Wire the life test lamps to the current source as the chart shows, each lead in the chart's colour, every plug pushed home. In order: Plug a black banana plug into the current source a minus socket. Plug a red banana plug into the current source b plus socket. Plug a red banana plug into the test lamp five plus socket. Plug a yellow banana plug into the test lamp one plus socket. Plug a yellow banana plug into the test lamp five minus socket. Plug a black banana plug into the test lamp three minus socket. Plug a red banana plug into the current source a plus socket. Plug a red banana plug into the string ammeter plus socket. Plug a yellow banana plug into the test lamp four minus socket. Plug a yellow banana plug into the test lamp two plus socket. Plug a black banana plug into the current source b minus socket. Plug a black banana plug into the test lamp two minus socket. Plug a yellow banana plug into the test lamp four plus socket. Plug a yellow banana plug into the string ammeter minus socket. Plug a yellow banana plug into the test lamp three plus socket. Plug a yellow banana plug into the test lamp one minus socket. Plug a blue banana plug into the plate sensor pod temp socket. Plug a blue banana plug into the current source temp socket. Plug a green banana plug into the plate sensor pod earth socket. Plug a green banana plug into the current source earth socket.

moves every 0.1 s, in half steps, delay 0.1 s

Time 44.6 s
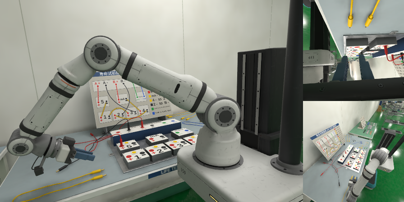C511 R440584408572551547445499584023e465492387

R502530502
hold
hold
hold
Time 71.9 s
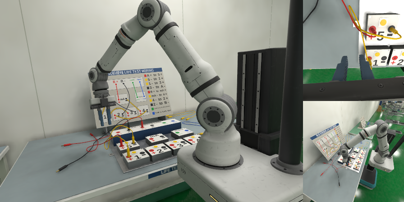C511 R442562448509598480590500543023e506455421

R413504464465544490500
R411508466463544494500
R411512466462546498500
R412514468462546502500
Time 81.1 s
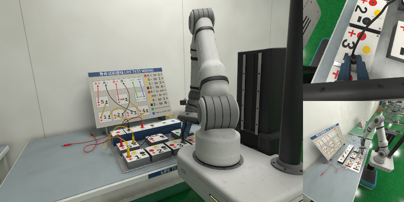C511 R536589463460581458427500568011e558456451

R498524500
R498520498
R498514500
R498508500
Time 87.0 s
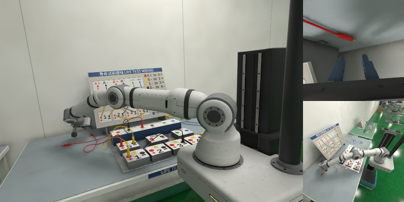C511 R391590531505557582400500506035e466528441

R511546507502498500500
R511538505
R508530503
R504514502
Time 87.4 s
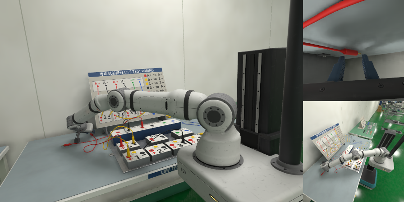C511 R393600532505556583400500505035e467532442

hold
hold
R500500500500500500465
hold
hold
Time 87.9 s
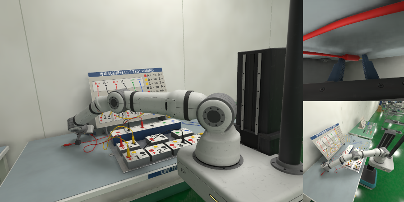C511 R394601533504556583400500505035e467532443

hold
hold
hold
hold
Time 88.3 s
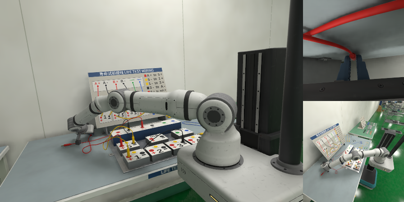C511 R394601533504556583400500505011e467532443

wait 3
R500476500
R500446500
R500412500
R504398498
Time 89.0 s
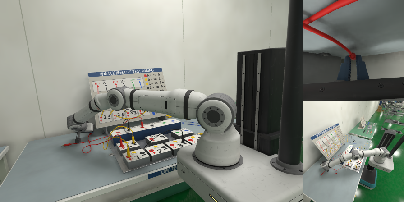C511 R394596533504556583400500505011e467528442

R505384491
R512378482
R521378469
R531384458
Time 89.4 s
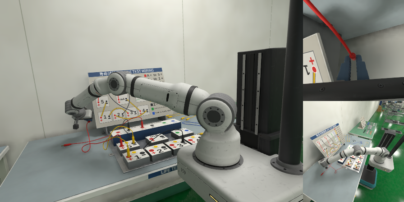C511 R395574531504556583400500505011e470510440

R544394445
R555406433
R568424424498504500500
R575440419496510500500
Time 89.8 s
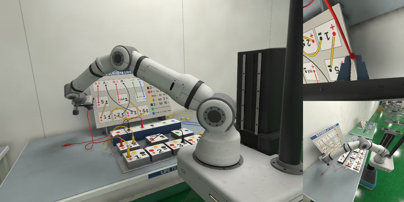C511 R405550519504556583400500505011e481480430

R578458423488526501500
R576472431480542502500
R566486442474550505500
R555492449475552507500
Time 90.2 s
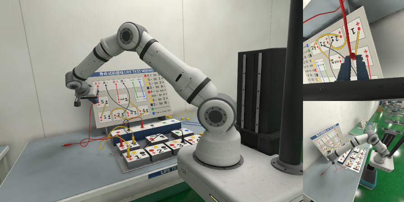C511 R418542505515562577402499520011e488470424

R547496458475554509500
R540500463477554511500
R536502468477554513500
R533502470480552514500
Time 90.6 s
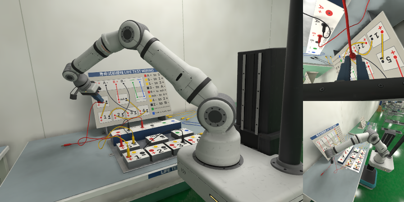C511 R429541495537576554418499557011e489470426

R529502474480552516500
R525504475482552518500
R524504477484552520500
R522504477488552521500
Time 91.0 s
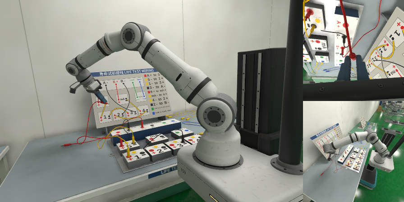C511 R435542491542585531440500580011e490470429

R520502480491552523500
R516504482491552525500
R516504486493552525500
R515504488495552525500
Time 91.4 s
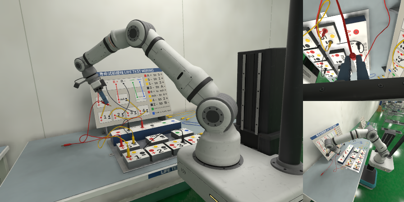C511 R439543486533594508477500597011e497465432

R513504488499550524500
R509504491501550526500
R509504493503550526500
R509506495505552526500
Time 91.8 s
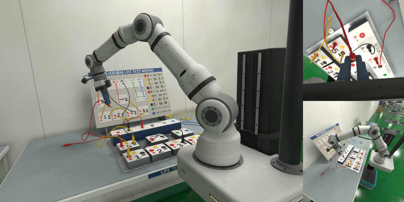C511 R441544484519598499508499600011e503461432

R508506499507552523500
R508506501509550523500
R506506503511550523500
R508506503514550520500
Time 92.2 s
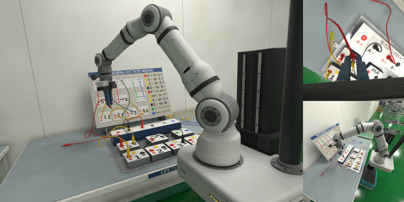C511 R443545484499600500547500588011e512454428

R507506505516552518500
R507508507518550518500
R507510509518550518500
R507510511520550516500
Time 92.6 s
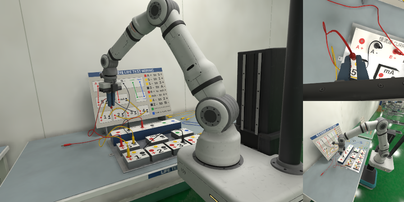C511 R444546485489599512572499569011e517450425

R508510513522552514500
R506512515523552511500
R508514515525552509500
R508518517525552505500
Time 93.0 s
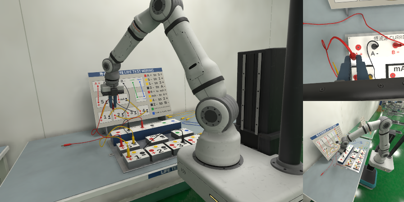C511 R446549488487594533594500535011e518448420

R508524517527552503500
R506530519527552503500
R506550517524546501500
R506570517520540500500
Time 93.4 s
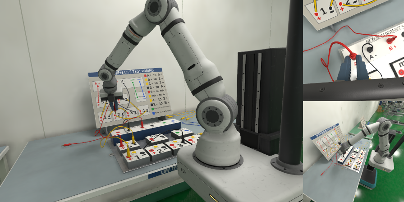C511 R447554492500586551600500500011e511452421

R503586512512526499500
R500586504
R502574500
R502556498
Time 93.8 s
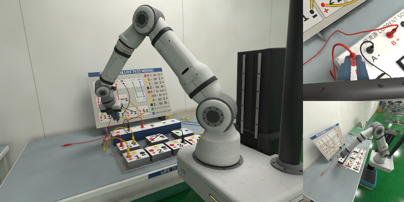C511 R448571493509582556599500485011e500460426

R502530500
R500510500
hold
hold
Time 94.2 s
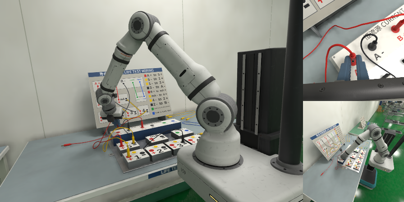C511 R448577493509582556599500485011e499462427

R496508496502500500500
R491516493504500500500
R493520493504500500500
R496516498
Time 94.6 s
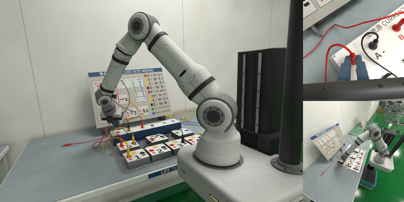C511 R447579492509581558599500485011e496463427

R500512500
R500512502
hold
R500506502
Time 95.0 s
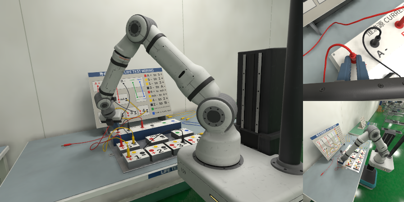C511 R447581492509581558599500485011e495464428

hold
hold
R500512502
R500520502
R500526504
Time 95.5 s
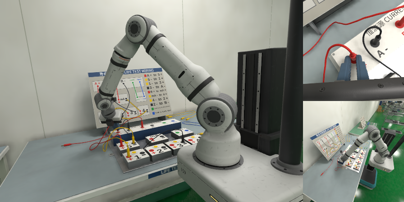C511 R447582492509581558599500485011e495465428

R500526504
hold
hold
R498508502
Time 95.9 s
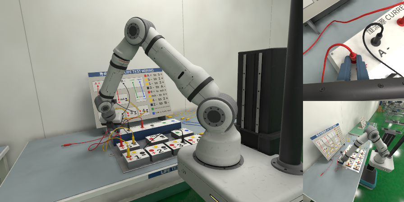C511 R447584492509580559599500485011e494466428

R498500500
hold
R498498500
hold
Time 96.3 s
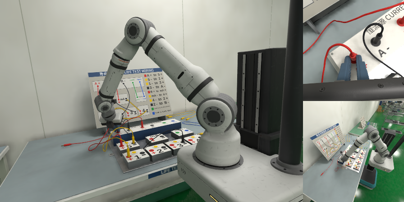C511 R447584492509581558599500485011e494466428

hold
R498498500500500500512
hold
hold
hold
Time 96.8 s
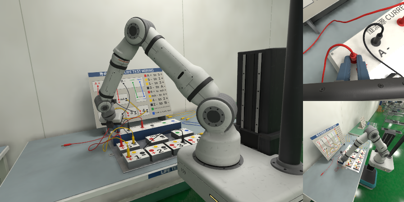C511 R446584492509581558599500485021e494466428

R502500500
hold
R499488492
R498462480
R494434466
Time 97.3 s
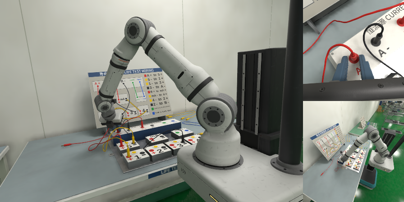C511 R447584492509581558599500485023e494465428

R495412456
R485412457490506503500
R468424464474518505500
R449446478461528509500
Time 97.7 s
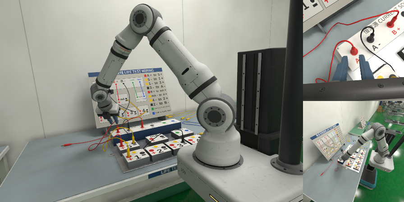C511 R445568484509582557599500484023e502457420

R434470490453532512500
R425486499451532516500
R420494505454532519500
R415498510454534523500
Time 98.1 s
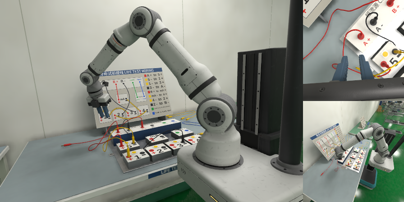C511 R431559481510597524592500461023e497463427

R413500514457534525500
R409500517457534527500
R407502517459534529500
R406504519462534533500
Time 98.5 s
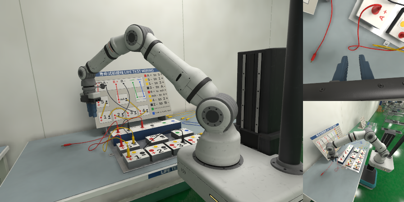C511 R413559483495600493581500441023e490476439

R406506521464534534500
R406508523466536536500
R406510525468536538500
R408516525471534542500
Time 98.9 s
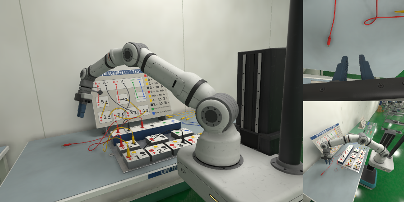C511 R395560487469591474564500424023e485490448

R410522525473534543500
R416536526475536545500
R422556525477536545500
R440580523482530538500
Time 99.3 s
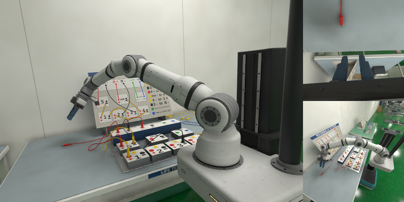C511 R379563491442575469548501412023e483497452

R462598517489522527500
R481602510494514517500
R495592505
R500566502
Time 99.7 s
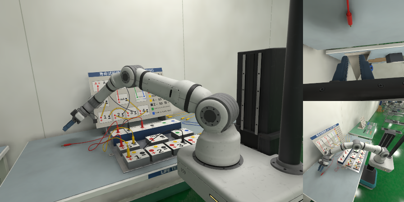C511 R370583494423558473533500406023e480512456

R500532502
hold
hold
R502500500
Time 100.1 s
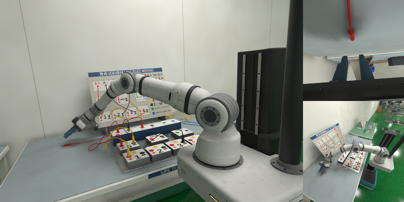C511 R370589494423557473533500406023e480514457

hold
R500502500
R500518500
R502536500498498502500
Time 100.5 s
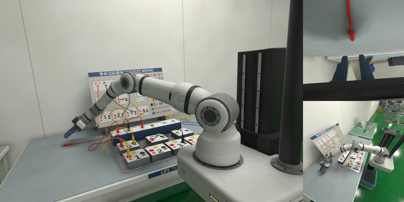C511 R370590494423558473533500406023e479515457

R502548500
R502548502
R502540502
R500528502
